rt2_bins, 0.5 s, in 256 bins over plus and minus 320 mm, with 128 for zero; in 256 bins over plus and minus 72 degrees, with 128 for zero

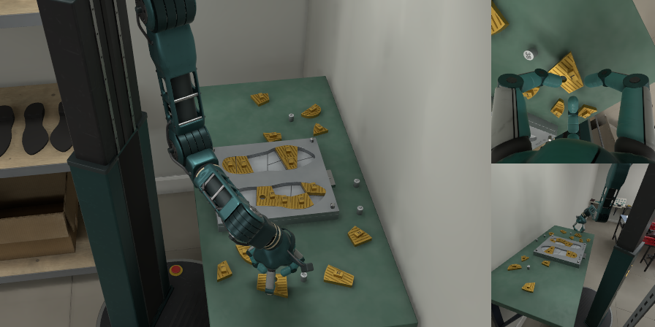R 383 -177 48, 0 0 -100, -77 -64 0, 38, tips 0 -28 136, 24 14 137, -24 14 136. Base. Camera 629 -1075 1339, -24 67 -70, 94 33 0

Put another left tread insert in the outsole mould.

0 128 128 124 128 128 128 188 128 128 128 128 128 128 128 128 128 128 128 128
